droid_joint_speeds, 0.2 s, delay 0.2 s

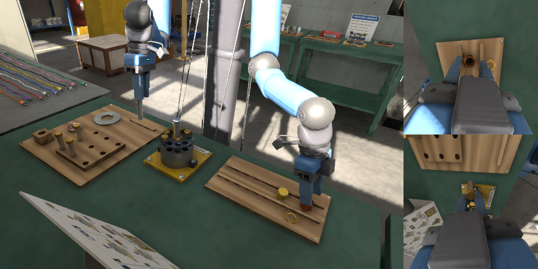R joints -32 14 110 0 -114 110, 458 18 191, 14 8 -99, -97 -19 -16, 21. L joints 43 12 85 -8 -85 33, 412 564 50, 6 25 -97, 97 -25 0, 44. Torso joints 807. Base. Camera 956 550 516, -71 -43 -55, -55 83 5

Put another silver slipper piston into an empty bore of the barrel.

[-0.46, 0.38, -0.56, -0.03, -0.02, 0.88, 1.00, 0.00, 0.00, 0.00, 0.00, 0.00, 0.00, 0.52, 0.000, 0.000, 0.000, 0.00]
